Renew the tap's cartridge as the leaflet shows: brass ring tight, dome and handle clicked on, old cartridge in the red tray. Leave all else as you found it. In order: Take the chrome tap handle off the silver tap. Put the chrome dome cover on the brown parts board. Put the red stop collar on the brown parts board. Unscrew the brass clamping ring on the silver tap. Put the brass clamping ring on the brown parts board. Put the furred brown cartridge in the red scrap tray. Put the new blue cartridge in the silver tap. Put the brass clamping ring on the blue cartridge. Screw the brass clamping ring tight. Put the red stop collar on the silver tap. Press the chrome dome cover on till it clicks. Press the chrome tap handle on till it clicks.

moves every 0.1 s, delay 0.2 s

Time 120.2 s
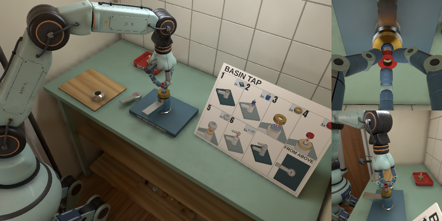C544 R498664457500600500462500592018t500485646i514509646m483509646e420587422

R500512500
R500507500
R500502500
hold
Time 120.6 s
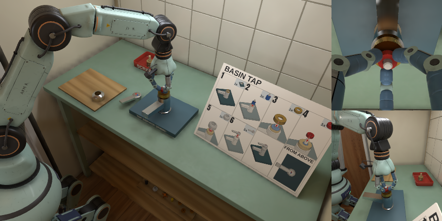C544 R498669457500600500462500592018t500485646i515509646m483509646e421588423

hold
Rt500507497i491496496m511494495
Rt500501500i499500500m501500500
R500500500t500498500i502501500m498501500
Rt500496500i503502500m497502500
Rt500491500i507504500m494504500
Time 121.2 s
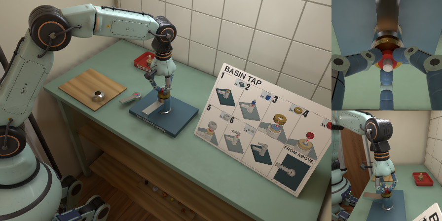C544 R498669457500600500462500592020t500484647i515509647m482510647e420587423

Rt500491500i507504500m493504500
Rt500494500i505502500m497502500
Ri502501500m501500500
R500497500t500497500i502501500m500501500
